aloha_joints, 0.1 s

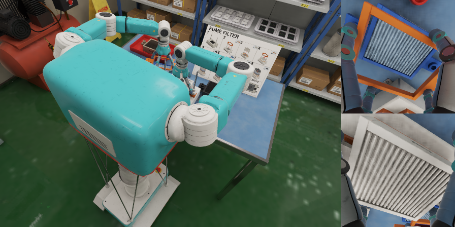R joints 84 20 -80 88 84 -82 3, 415 6 96, 0 0 -100, 16 99 0, 126, tips 0 -87 114, 87 0 114, 0 87 114, -87 0 114. L joints 71 41 -70 79 -100 84 58, 529 199 77, 0 0 -100, 99 12 0, 110, tips 0 62 125, 73 0 123, 0 -61 124, -72 0 123. Torso joints 456. Base. Camera -269 -366 836, 53 31 -79, 58 -81 6
[1.235, 0.720, -1.216, 1.378, -1.739, 1.468, 1.006, 0.87, 0.000, 0.062, 0.125, 0.073, 0.000, 0.123, 0.000, -0.061, 0.124, -0.072, 0.000, 0.123, 1.466, 0.357, -1.403, 1.540, 1.468, -1.424, 0.060, 1.00, 0.000, -0.087, 0.114, 0.087, 0.000, 0.114, 0.000, 0.087, 0.114, -0.087, 0.000, 0.114, 0.456, 0.000, 0.000, 0.000]

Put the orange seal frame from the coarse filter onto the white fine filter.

[1.235, 0.719, -1.216, 1.377, -1.739, 1.468, 1.006, 0.75, 0.000, 0.047, 0.127, 0.044, 0.000, 0.128, 0.000, -0.033, 0.124, -0.043, 0.000, 0.128, 1.470, 0.360, -1.398, 1.543, 1.472, -1.429, 0.061, 1.00, 0.000, -0.087, 0.114, 0.087, 0.000, 0.115, 0.000, 0.087, 0.113, -0.086, 0.000, 0.114, 0.456, 0.000, 0.000, 0.000]
